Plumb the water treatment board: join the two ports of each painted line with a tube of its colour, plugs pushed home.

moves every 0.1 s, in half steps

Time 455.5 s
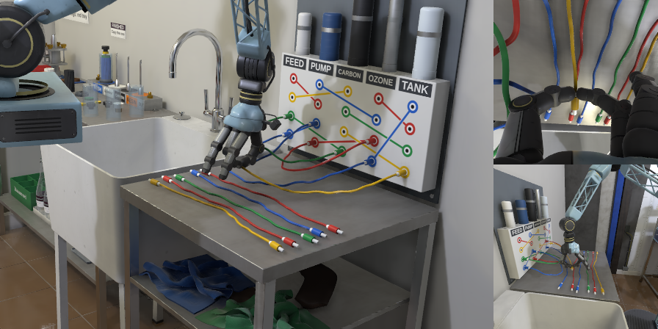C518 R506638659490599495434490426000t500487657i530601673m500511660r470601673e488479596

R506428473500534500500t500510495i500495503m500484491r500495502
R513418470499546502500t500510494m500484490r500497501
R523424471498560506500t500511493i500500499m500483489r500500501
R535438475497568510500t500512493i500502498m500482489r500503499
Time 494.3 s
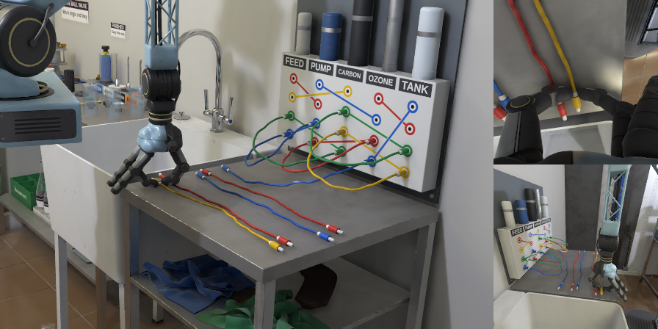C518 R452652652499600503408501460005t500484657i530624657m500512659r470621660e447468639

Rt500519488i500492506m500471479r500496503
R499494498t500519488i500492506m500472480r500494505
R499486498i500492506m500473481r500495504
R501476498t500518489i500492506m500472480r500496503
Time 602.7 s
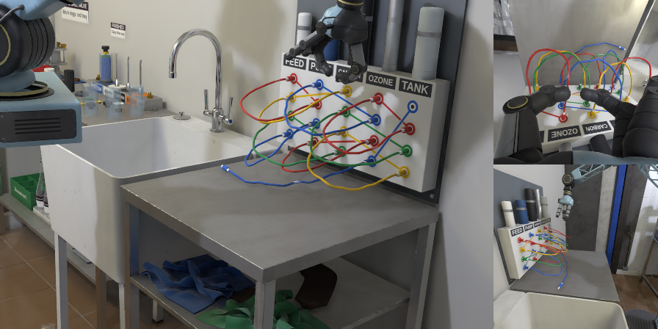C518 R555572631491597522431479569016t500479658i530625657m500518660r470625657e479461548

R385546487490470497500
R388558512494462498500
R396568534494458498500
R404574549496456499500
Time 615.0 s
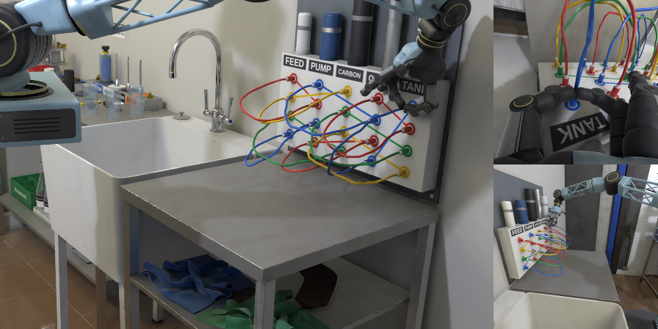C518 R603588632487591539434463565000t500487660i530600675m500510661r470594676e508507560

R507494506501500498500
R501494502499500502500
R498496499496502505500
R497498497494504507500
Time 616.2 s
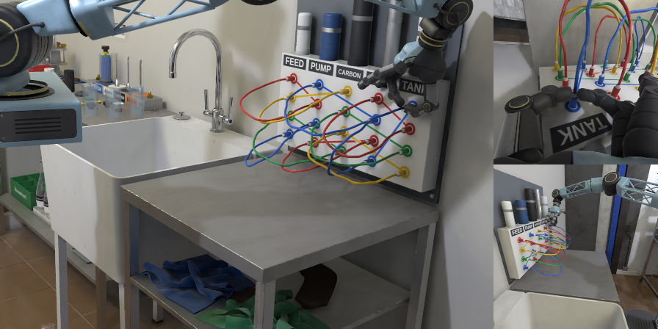C518 R603588631484592535437463568015t500479658i530617663m500517659r470612667e508508563

Rt500482501r500516489
Rt500491500m500509501r500509492
Rt500497500m500502500
Rr500504497
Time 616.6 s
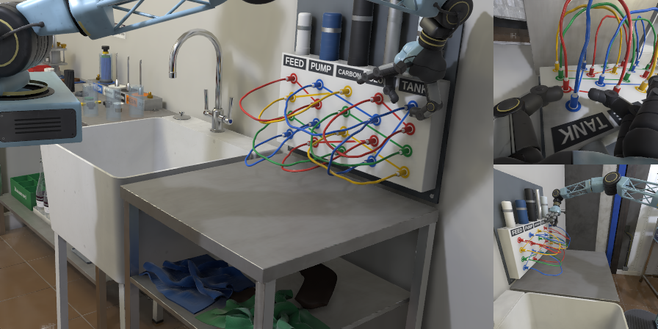C518 R603588631484592535437463569041t500467658i530624657m500531660r470623658e508508562

hold
hold
hold
hold
R497500497
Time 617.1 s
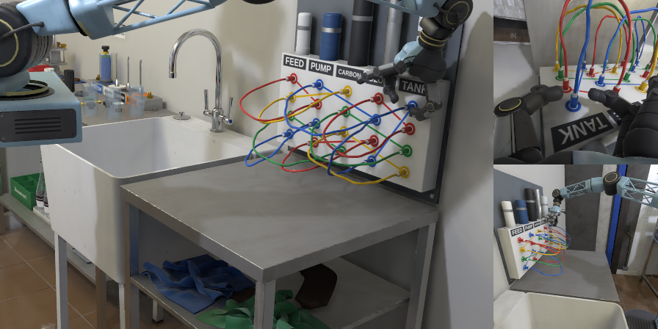C518 R603588631484592535437463569041t500467658i530624657m500531660r470624657e508508562

R493500494
R486494490e495486475
R481484486
R477462479
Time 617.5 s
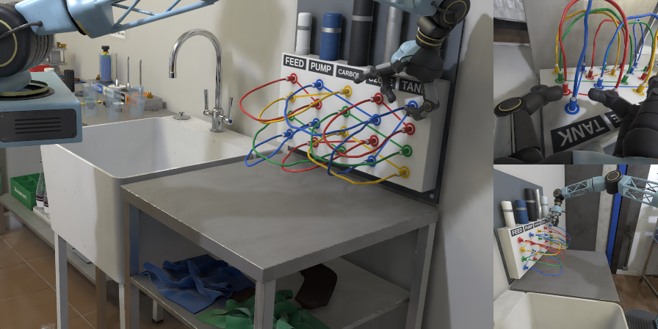C518 R600587629484592535437463569041t500467658i530624657m500531660r470624658e507504558

R470440474
R455432464496500499500
R438436450491498495500
R424452440487498494500
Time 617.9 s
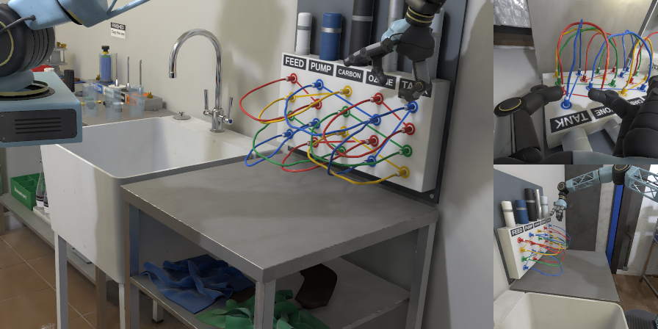C518 R591574621487594532436467570041t500467658i530624657m500531660r470624658e498487548

R416470438483498493500
R410482446481498492500
R401486460481498492500
R395484475483496493500
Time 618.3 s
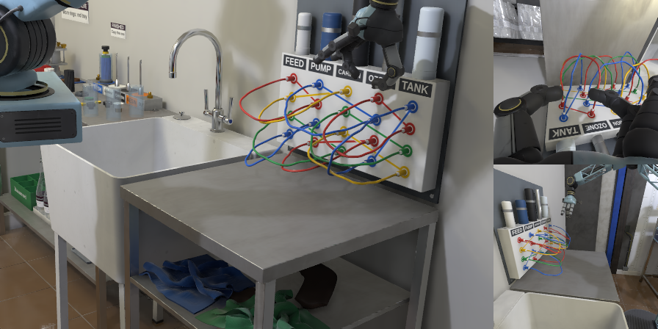C518 R571569609493598520434480572041t500467658i530624657m500531660r470624658e481464542

R391482488485496495500
R392482499487498496500
R395482508488498497500
R409484511490498497500
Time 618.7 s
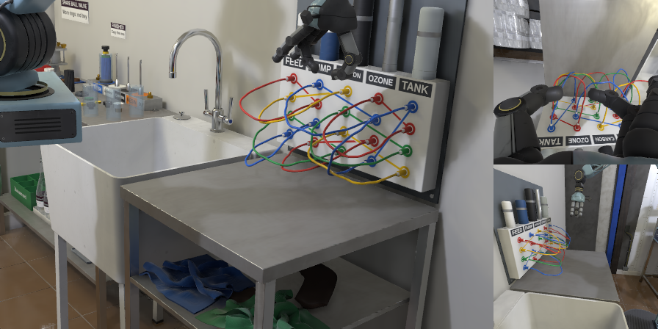C518 R547565608498599510432491572041t500467658i530624657m500531660r470624658e461447545

R429486508492498498500
R459492505
R487496502498500501500
hold
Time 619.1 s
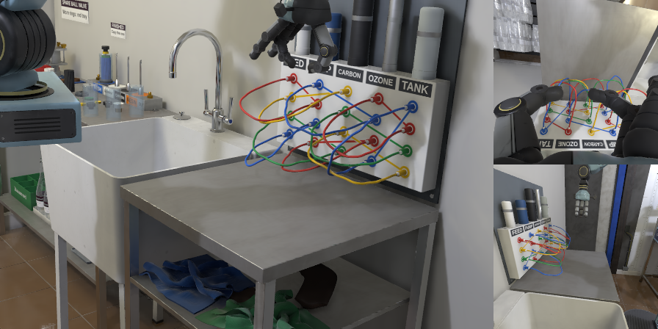C518 R537563609500600506431495572041t500467658i530624657m500531660r470624658e453441548

hold
hold
hold
hold
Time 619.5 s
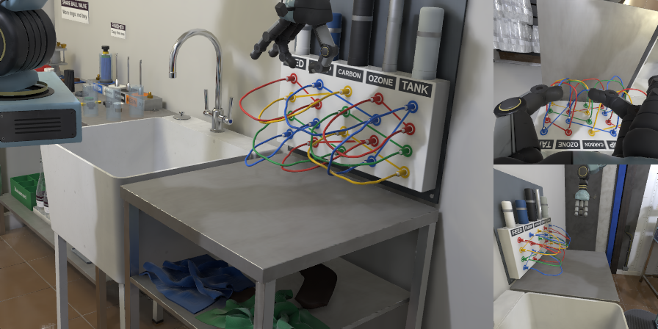C518 R537563609499600506431495572041t500467658i530624657m500531660r470624658e453441548

hold
R498500499
hold
R500500500
hold
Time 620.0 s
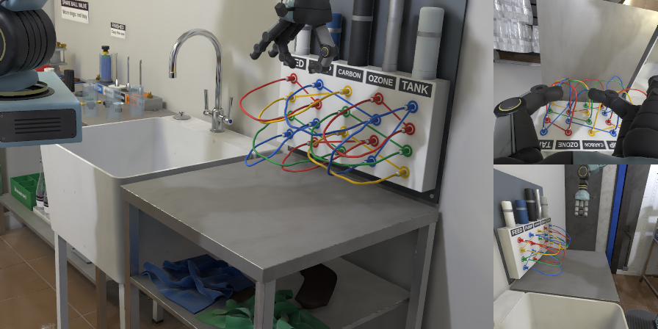C518 R537563609499600506431495572041t500467658i530624657m500531660r470624658e453441548

hold
hold
hold
hold
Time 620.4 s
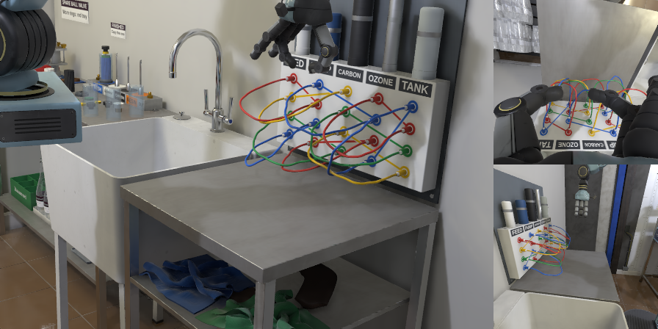C518 R537563609499600506431495572041t500467658i530624657m500531660r470624658e453441548

done
